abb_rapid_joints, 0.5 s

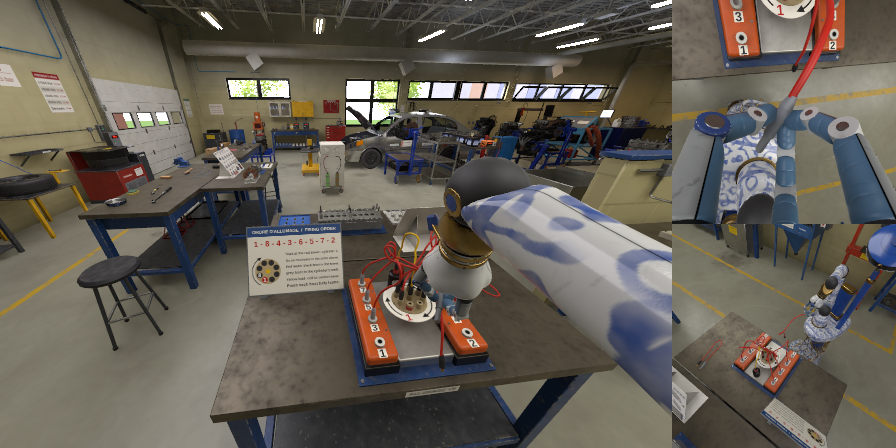R joints -31 -20 -7 101 -16 81 126, 371 57 442, 37 -9 -92, -22 -98 1, 5, tips 0 -16 146, 5 6 143, -5 6 143. Torso joints 558. Base. Camera 28 174 752, 86 22 -46, 25 -97 0
MoveAbsJ [-31.0,-20.1,-7.1,100.8,-16.2,81.5,126.2], vmax, fine, tool0;
g_MoveTo 4.8;
Set_thumb [0.0,-15.8,145.7];
Set_index [5.4,5.5,142.9];
Set_middle [-5.3,5.6,142.7];
Set_torso [557.9];
Set_base [0.0,0.0,0.0];

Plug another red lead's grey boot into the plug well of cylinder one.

MoveAbsJ [-31.0,-20.1,-6.9,100.8,-16.3,81.5,126.4], vmax, fine, tool0;
g_MoveTo 15.2;
Set_thumb [0.0,8.8,131.2];
Set_index [-17.1,-9.4,123.9];
Set_middle [16.7,-9.3,124.1];
Set_base [-54.8,68.9,0.0];
